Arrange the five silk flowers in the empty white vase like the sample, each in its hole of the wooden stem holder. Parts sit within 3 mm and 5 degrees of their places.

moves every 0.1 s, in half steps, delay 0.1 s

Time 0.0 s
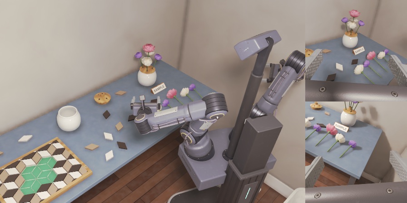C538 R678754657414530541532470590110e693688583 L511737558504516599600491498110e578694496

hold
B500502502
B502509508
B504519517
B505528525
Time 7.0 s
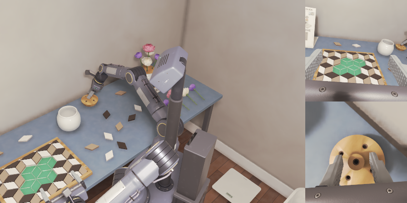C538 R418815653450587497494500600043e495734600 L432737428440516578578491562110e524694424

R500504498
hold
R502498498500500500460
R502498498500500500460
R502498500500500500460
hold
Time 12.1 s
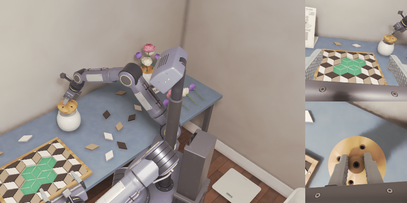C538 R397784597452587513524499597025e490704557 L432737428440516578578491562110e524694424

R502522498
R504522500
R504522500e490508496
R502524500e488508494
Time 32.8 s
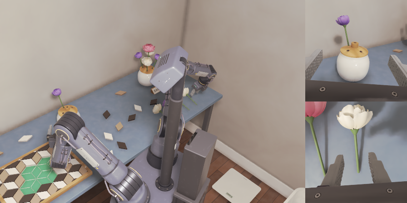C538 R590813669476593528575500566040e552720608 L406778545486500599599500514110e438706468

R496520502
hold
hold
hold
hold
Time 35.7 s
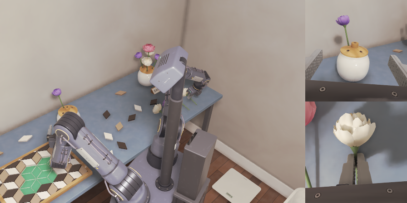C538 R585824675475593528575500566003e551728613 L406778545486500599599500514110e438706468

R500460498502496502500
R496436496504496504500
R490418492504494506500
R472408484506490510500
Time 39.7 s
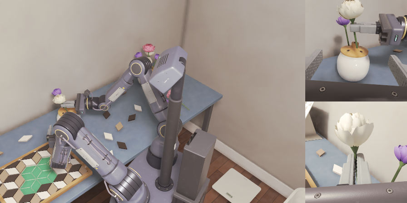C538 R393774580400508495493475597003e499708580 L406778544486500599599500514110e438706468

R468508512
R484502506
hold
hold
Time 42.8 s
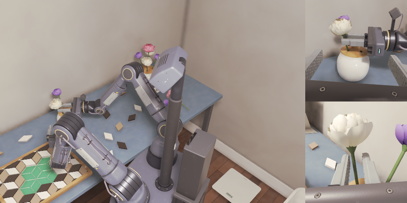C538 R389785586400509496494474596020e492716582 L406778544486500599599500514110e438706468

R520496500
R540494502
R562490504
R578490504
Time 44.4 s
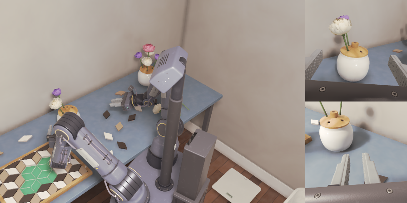C538 R467788608409537519517492598020e542693578 L406778544486500599599500514110e438706468

R624512546488518480500
R624512546486518480500
R624512546486520480500
R626512548488520478500
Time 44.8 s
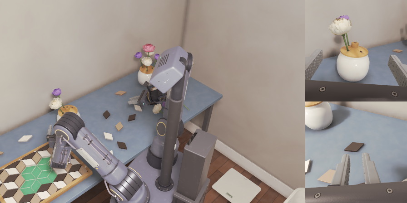C538 R493790617419552527530498595020e553690570 L406778544486500599599500514110e438706468

R628512548488520478500
R630512546486520478500
R628514544486520480500
R626512544488520480500
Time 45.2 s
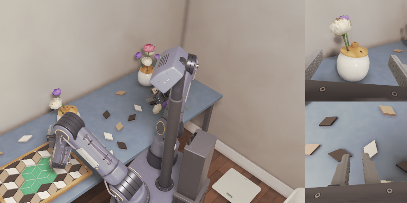C538 R524794629434567532545502589020e555689566 L406778544486500599599500514110e438706468

R628512546488520480500
R628510544486520480500
R624512540486520480500
R626512542488520480500
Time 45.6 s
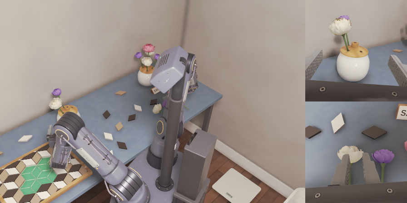C538 R548796637448578534557503582020e553691573 L406778545486500599599500514110e438706468

R622510540488518480500
R620514540488518480520
R604530540490518482500
R576550536492514486500
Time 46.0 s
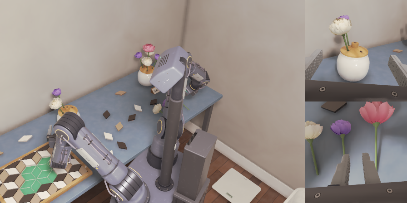C538 R573800647464588532568501574028e551698587 L406778545486500599599500514110e438706468

R538564530496508492500
R508570524498504496500e492552560
R492558516
R490538508
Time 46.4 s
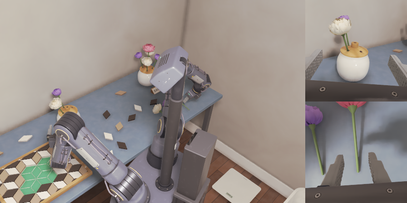C538 R577815653469590531571500571040e549709599 L406778545486500599599500514110e438706468

R496518502
hold
hold
hold
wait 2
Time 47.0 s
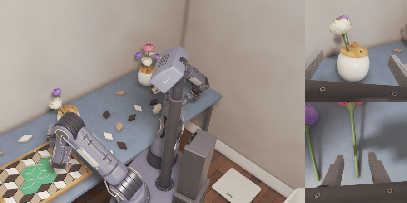C538 R577817653469590531571500571040e549710601 L406778545486500599599500514110e438706468

R498498496
hold
hold
R500496498
hold
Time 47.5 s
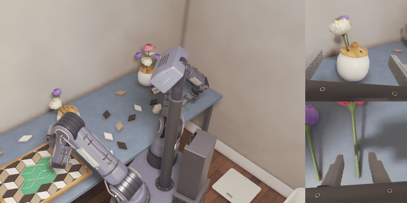C538 R576817653469590531571500571040e549710600 L406778545486500599599500514110e438706468

R500498498500500500482
R494502504
R486506514
R476512522
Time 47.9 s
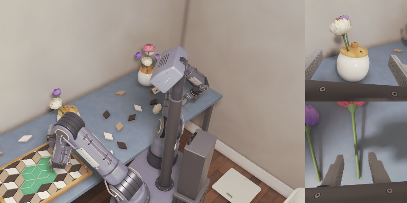C538 R574817654469590531571500571025e548711601 L406778545486500599599500514110e438706468

R472516526
R476516522
R482514516
R488514510502500500500
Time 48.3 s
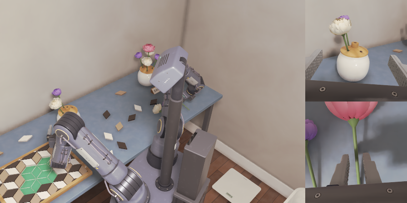C538 R570821659469590531570500571022e546714604 L406778545486500599599500514110e438706468

R492514506
R498508502
hold
hold
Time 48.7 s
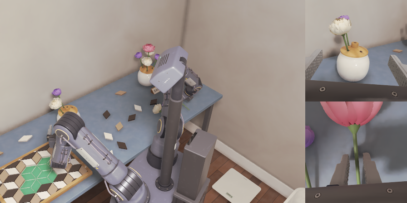C538 R568823661469590531570500571022e546715605 L406778545486500599599500514110e438706468

R500498498500500500478
hold
hold
hold
hold
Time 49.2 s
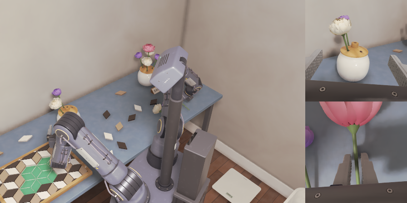C538 R568824661469590531570500571005e546715605 L406778545486500599599500514110e438706468

hold
hold
hold
R500480496502498502500
R500460496502498504500
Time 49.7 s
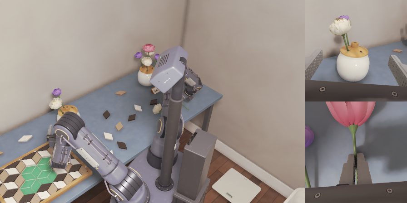C538 R568822661468589531570500571003e546714604 L406778545486500599599500514110e438706468

R496432496502496506500
R488414496504494510500
R468402488506492514500
R446408478506490518500
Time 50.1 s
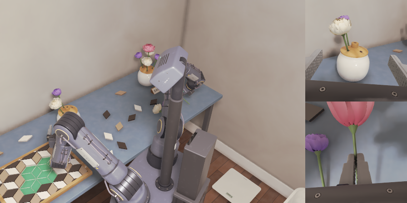C538 R563803659459585533566503575003e547705596 L406778545486500599599500514110e438706468

R418420466508488522500
R398438456510484526500
R384454452510484528500
R382466452510484528500
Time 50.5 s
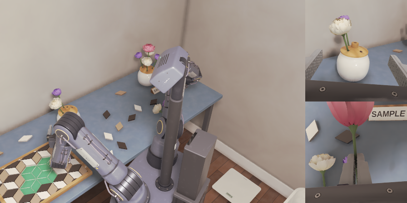C538 R540791650441573533557509582003e550695581 L406778545486500599599500514110e438706468

R378472450510484528500
R378470450510484528500
R380470448510484528500
R382470448510484528500
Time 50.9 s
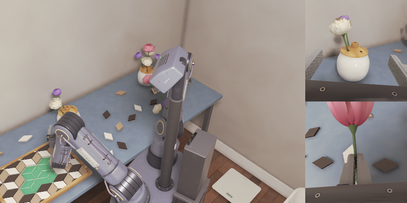C538 R517786641425559530546513588003e552691573 L406778545486500599599500514110e438706468

R382470450510484528500
R382468450510484528500
R384468448510484526500
R384470448510484526500
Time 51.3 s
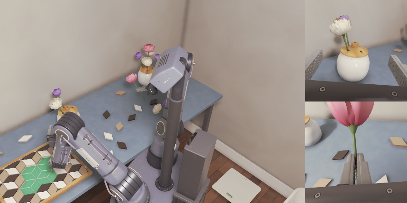C538 R491779630412540524532514594003e551690572 L406778545486500599599500514110e438706468

R386470448510486528500
R382468446510486528500
R384468448510484528500
R384468446510484528500
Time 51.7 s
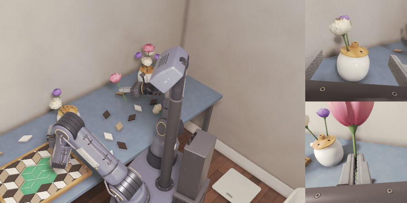C538 R462772617403517514517512598003e544693578 L406778544486500599599500514110e438706468

R386468448512486528500
R386468448512484528500e426524532
R386468448510484528500
R390468448510486526500
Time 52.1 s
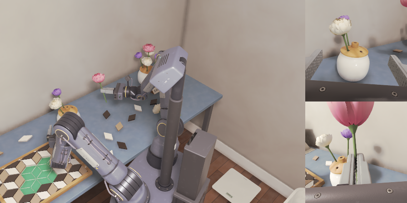C538 R440766607400499505505507600003e530698585 L406778544486500599599500514110e438706468

R394470450510486526500
R400476454508488522500
R416486468506492516500
R430494478504494510500
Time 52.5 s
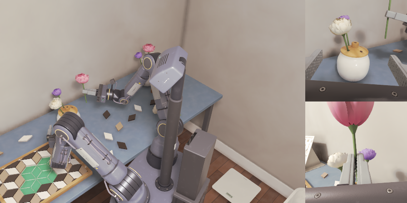C538 R418762598402483496496501600003e515704588 L406778544486500599599500514110e438706468

R436502486502496506500
R440508492
R440512492
R442512494500500500500
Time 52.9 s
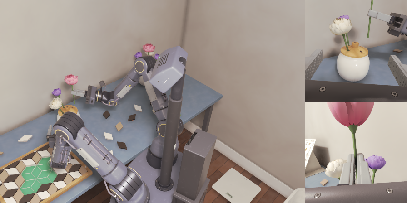C538 R402764595402480494494500600003e505710589 L406778544486500599599500514110e438706468

R454510496
R466506498
R482502498
hold
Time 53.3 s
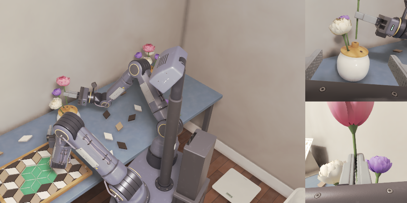C538 R396765595402480494494500600003e500714589 L406778544486500599599500514110e438706468

hold
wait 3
R504500500
hold
hold
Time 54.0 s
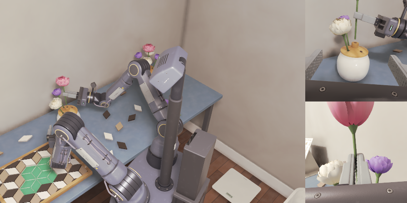C538 R396765595402480494494500600003e500714589 L406778544486500599599500514110e438706468

R502498500
hold
R502500500
R502506500502500502500
R504516500
R504522500
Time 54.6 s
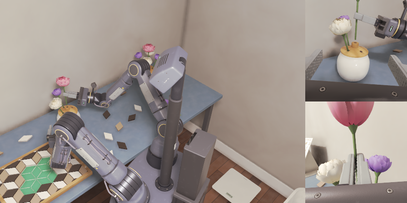C538 R396766596402480494494499600003e499716590 L406778544486500599599500514110e438706468

R504526498
R502526498
R502526498
R502524498
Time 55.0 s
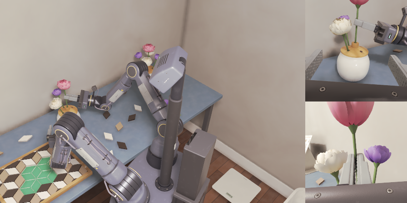C538 R397772596402480494494499600003e497720591 L406778544486500599599500514110e438706468

R502520498
R502510498
hold
hold
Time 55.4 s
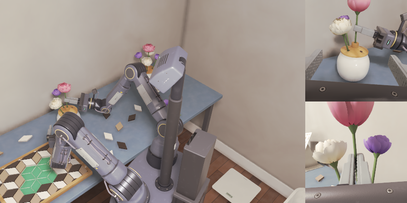C538 R397776595402479494494499600003e495722592 L406778544486500599599500514110e438706468

R502500500500500500517
hold
hold
hold
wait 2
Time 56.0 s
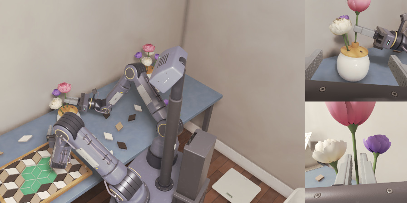C538 R397776596402480494494499600020e495722592 L406778544486500599599500514110e438706468

hold
hold
hold
hold
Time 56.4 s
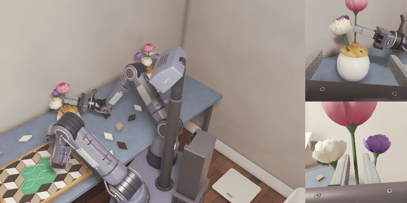C538 R397776596402480494494499600020e495722592 L406778544486500599599500514110e438706468

R518496498e502494496
R536494500
R558490502
R576490506
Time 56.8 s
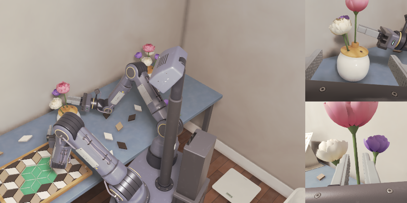C538 R403776596402480494494499600020e499719592 L406778544486500599599500514110e438706468

R586488506500500500500
R588490506500500498500
R590496508498504490500
R596504512494506482500
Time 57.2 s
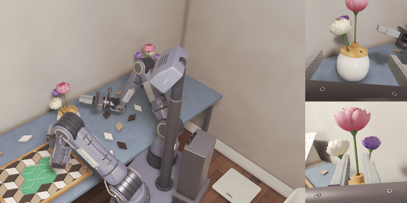C538 R422774598402483495495500600020e510712593 L406778544486500599599500514110e438706468

R606512518492510474500
R616518522490514466500
R620522524488516460500
R622524524486516458500
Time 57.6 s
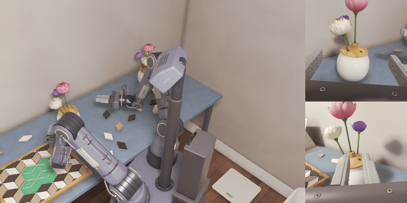C538 R446778603400507505506507600020e528700587 L406778544486500599599500514110e438706468

R624524524486518458500
R624524524488518458500
R626524524488516458500
R630524526488516458500
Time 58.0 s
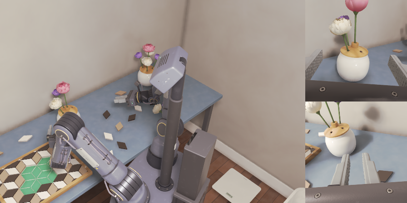C538 R473783608409538516522513597020e549690572 L406778544486500599599500514110e438706468

R626524524488518458500
R630524526486518456500
R628522524486516458500
R632522526488518456500
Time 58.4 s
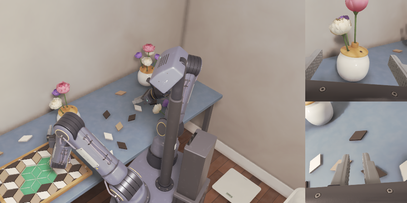C538 R504789614430568521539512591020e562687558 L406778544486500599599500514110e438706468

R632520526488518458500
R632518524488518458500
R634522524488518456500
R630526524488516458520
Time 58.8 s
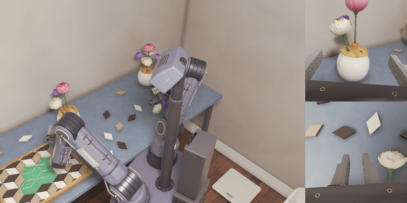C538 R528793618453585522552507585020e563686551 L406778544486500599599500514110e438706468

R608542522488514464500
R576558520492510472500
R540570518496506482500
R510572514498504492500
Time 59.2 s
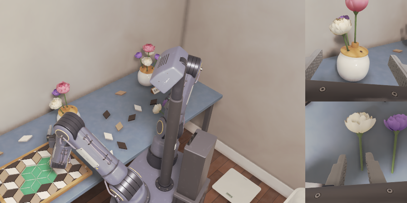C538 R545806623473594519559500580040e557688563 L406778545486500599599500514110e438706468

R498560510
R496540504
R498516500
hold
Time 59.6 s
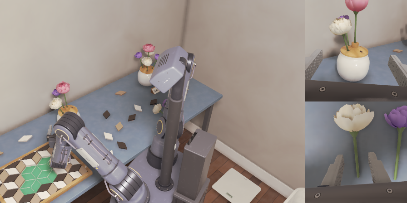C538 R545814624474595519560500580040e553691573 L406778545486500599599500514110e438706468

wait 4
R500498498
hold
hold
R492512504500500500482
R484526510
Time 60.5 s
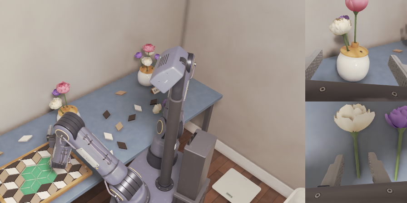C538 R544815625474595519560500580040e553692574 L406778544486500599599500514110e438706468

R480532512
R482532512
R486530510
R492524506
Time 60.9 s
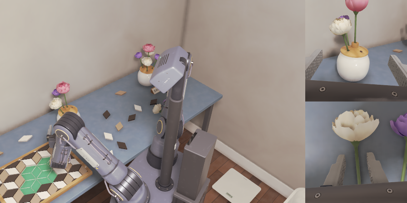C538 R540821627474595519560500580022e550696583 L406778545486500599599500514110e438706468

hold
R500502498
hold
R502498498500500498478
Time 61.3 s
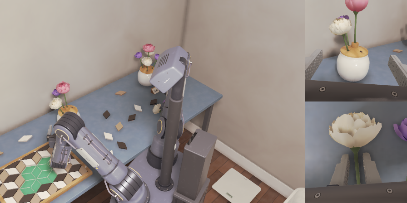C538 R539824628474595519560500580022e550697585 L406778545486500599599500514110e438706468

hold
R500498498
hold
hold
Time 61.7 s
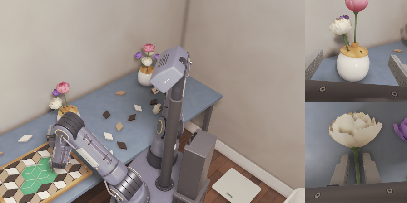C538 R539824628475595519560500580005e550697584 L406778545486500599599500514110e438706468

hold
hold
hold
R500484498502500502500
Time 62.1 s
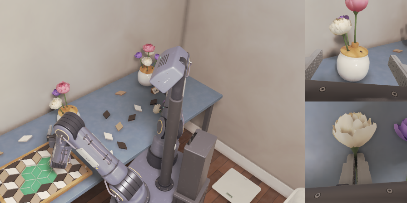C538 R539824628475595519560500580003e550697584 L406778545486500599599500514110e438706468

R500464500502498504500
R496440498502498508500
R490422496502498512500
R474410494502498518500
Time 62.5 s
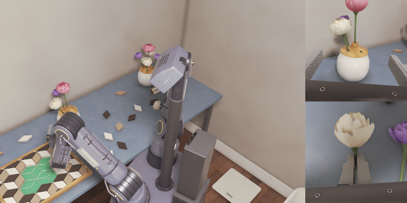C538 R537810628468593520559503581003e553691574 L406778545486500599599500514110e438706468

R452408492504498524500
R422420488506496534500
R398436482506496540500
R382450480508494544500
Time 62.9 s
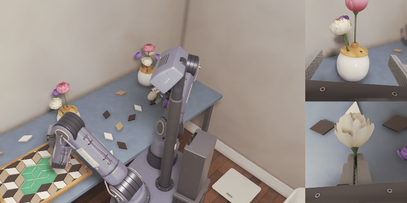C538 R519794625445581523555514582003e558688561 L406778544486500599599500514110e438706468

R376462478508494548500
R374470478508496548500
R374470480508496548500
R378470480508494546500
